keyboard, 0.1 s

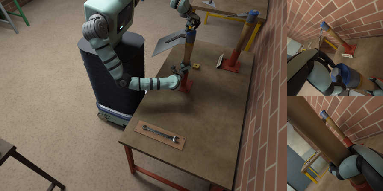R 235 812 928, -6 0 100, 100 0 6, 0, tips 14 39 102, 18 48 103, 5 37 103. L 237 575 889, 0 100 0, -84 0 -54, 13, tips 15 -21 90, 14 -58 92, 6 -36 62. Base. Camera 1657, -2 78 62, 100 3 0

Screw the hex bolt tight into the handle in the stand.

L> e2 x6 thumb 0 -3 -1 index 1 2 0
